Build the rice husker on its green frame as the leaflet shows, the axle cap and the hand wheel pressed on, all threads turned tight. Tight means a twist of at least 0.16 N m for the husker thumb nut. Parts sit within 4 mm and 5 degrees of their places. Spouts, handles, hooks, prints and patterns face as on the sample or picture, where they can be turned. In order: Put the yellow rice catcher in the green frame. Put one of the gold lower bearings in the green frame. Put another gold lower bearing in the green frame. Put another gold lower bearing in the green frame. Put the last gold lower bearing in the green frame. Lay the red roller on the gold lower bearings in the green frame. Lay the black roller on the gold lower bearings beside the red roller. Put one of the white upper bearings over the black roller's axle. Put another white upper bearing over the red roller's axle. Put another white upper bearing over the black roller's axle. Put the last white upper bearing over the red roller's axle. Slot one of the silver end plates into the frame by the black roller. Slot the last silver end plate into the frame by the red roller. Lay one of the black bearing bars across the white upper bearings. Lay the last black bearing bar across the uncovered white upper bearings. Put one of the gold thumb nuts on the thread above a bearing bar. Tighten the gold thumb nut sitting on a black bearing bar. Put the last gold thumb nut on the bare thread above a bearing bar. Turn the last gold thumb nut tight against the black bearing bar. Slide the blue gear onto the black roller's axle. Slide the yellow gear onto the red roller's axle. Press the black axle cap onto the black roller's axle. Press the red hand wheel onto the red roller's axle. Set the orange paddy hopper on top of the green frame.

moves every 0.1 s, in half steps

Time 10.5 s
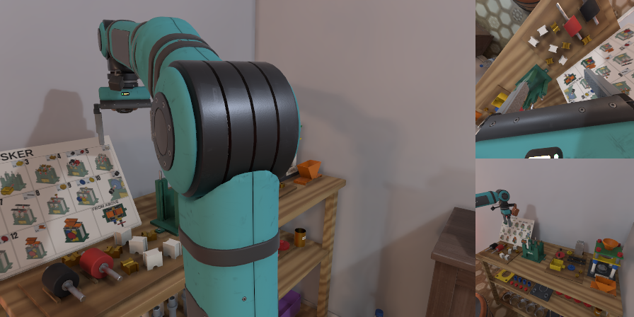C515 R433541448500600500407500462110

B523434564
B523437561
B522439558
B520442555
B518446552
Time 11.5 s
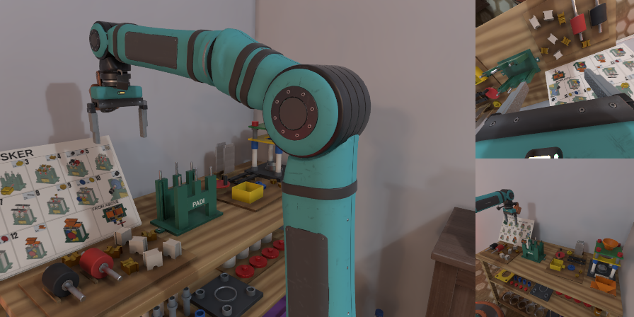C515 R426541456500600500426500433110

B509472527
R501498499 B507477522
B506482518
B504486513
B503491508
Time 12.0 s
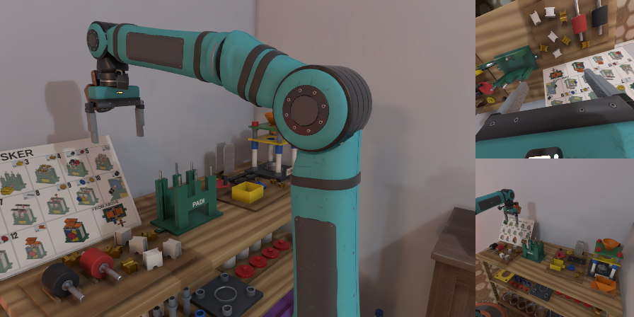C515 R424541457500600500430500428110

hold
hold
hold
hold
hold
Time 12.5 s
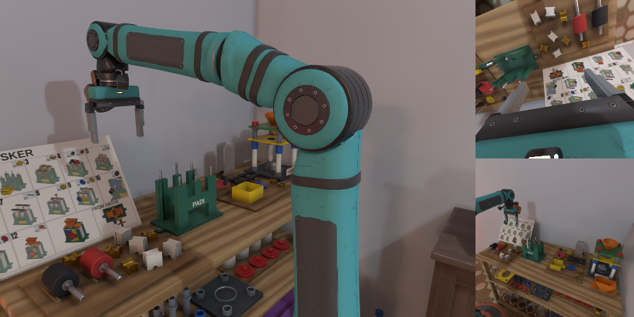C515 R424541457500600500431500428110

R515506513500500500460
R532514527500498500460
R557526553500498500460
R576530571500498500464
R588534587500498500500
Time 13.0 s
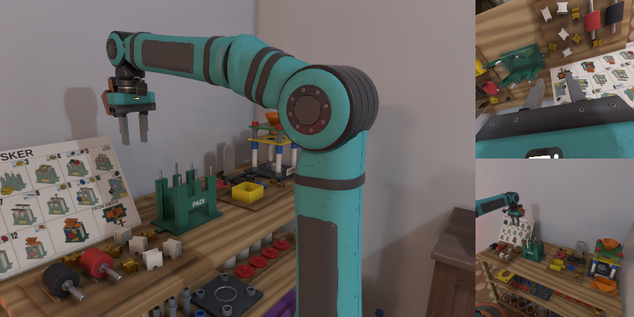C515 R434546466500600499431500427042

R594534593500496500500
R595534595
R594532595501496499500
R594530596503496500500
R593530596
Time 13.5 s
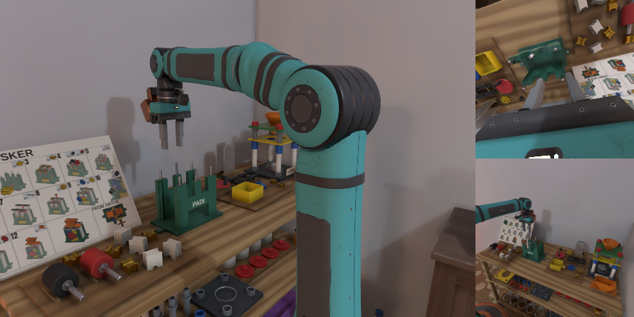C515 R454554488499600499433499425042

R594532596501496499500
R593534596501496499500
R593538594502496499500
R593540592502496499500
R592544589502496499500
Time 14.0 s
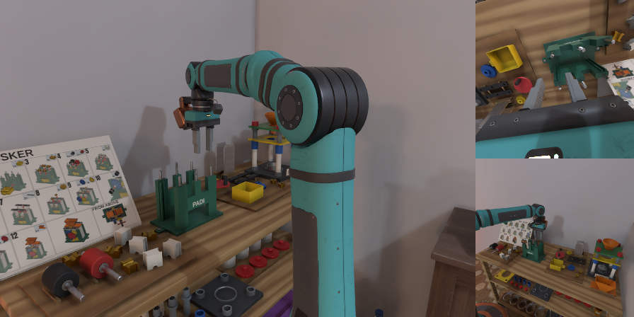C515 R475562509499600499436499424042

R593548589
R593550586502496499500
R593554584
R590560581
R590564579502498499500
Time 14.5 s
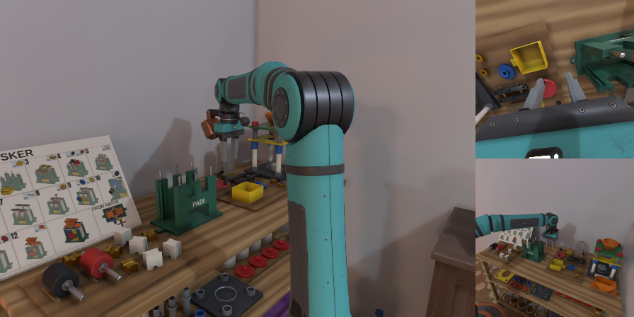C515 R495575528500600499437499422042

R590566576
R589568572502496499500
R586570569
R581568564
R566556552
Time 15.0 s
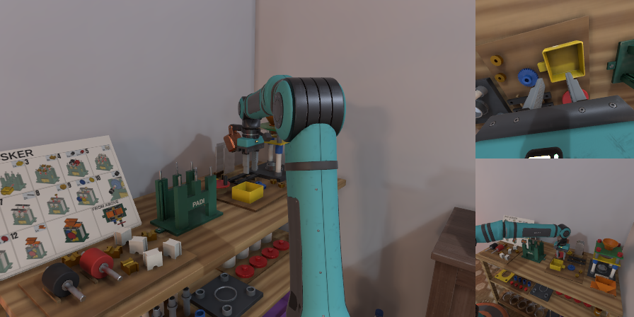C515 R514591544500600500439500421042

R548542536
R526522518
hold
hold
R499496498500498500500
